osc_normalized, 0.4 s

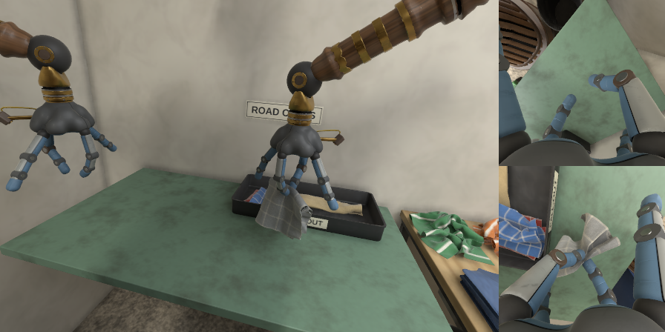R 584 -162 187, 0 0 -100, -88 47 0, 2, tips 0 -5 178, 126 0 173, -2 17 178, -116 0 177. L 437 407 207, 0 0 -100, -4 100 0, 40, tips 0 30 179, 146 0 158, 0 -29 179, -146 0 157. Base. Camera -42 -196 485, 90 22 -36, 26 -96 6

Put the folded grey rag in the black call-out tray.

[0.072, -0.288, -0.032, 0.009, -0.007, 0.275, 1.00, 0.000, 0.000, 0.000, 0.000, 0.000, 0.000, 0.000, 0.000, 0.000, 0.000, 0.000, 0.000, 0.000, 0.000, 0.000, 0.000, 0.000, 0.000, 0.59, 0.000, 0.000, 0.000, 0.000, 0.000, 0.000, 0.000, 0.000, 0.000, 0.000, 0.000, 0.000, 0.000, 0.000, 0.000]
